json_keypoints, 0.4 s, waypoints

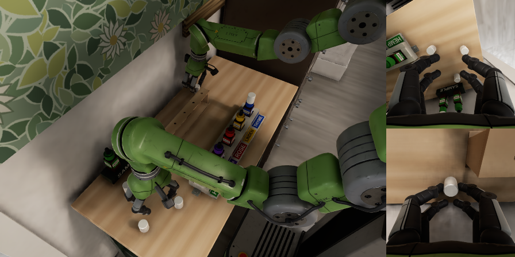R 634 -187 28, 12 0 -99, -2 100 0, 22, tips 18 -18 146, 18 20 146, -18 13 144, -18 -13 144. L 426 328 139, 0 0 -100, 38 92 0, 42, tips 19 29 147, 18 -29 147, -18 -28 146, -18 29 146. Base. Camera 208 511 763, 32 -53 -78, -84 -54 2
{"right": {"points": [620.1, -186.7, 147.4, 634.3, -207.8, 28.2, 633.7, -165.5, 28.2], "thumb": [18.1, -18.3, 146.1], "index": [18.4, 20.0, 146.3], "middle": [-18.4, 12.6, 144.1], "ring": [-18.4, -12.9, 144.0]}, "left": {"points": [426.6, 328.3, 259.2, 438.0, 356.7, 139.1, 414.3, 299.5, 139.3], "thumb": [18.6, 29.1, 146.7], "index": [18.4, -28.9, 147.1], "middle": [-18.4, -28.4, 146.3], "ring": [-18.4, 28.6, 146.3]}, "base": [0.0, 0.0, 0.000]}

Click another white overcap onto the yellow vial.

{"right": {"points": [606.3, -183.6, 207.4, 620.3, -196.7, 88.2, 620.1, -170.5, 88.2], "thumb": [18.2, -6.8, 142.3], "index": [18.4, 3.1, 140.5], "middle": [-18.4, 2.4, 141.4], "ring": [-18.4, -2.7, 141.3]}, "left": {"points": [426.2, 328.4, 259.3, 438.3, 357.0, 139.2, 413.3, 299.2, 139.5], "thumb": [18.4, 29.3, 146.7], "middle": [-18.4, -28.7, 146.4], "ring": [-18.4, 28.0, 145.9]}, "base": [-0.3, 0.1, 0.000]}
